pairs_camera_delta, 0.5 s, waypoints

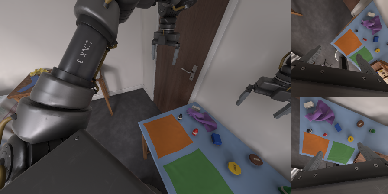R 455 46 395, 0 75 66, 83 37 -42, 110. L 95 -200 516, 0 75 66, 83 37 -42, 110. Base. Head 34 41. Camera 659, 0 -75 -66

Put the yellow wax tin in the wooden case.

R: position x=+0 y=+0 z=+0 rotation rx=+0.0 ry=+0.0 rz=-0.1 | L: position x=-1 y=+0 z=+0 rotation rx=+0.1 ry=+0.1 rz=+0.0 | base forward=+17 left=-2 turn_left=-13.7 | head pan=-0.2 tilt=-0.1
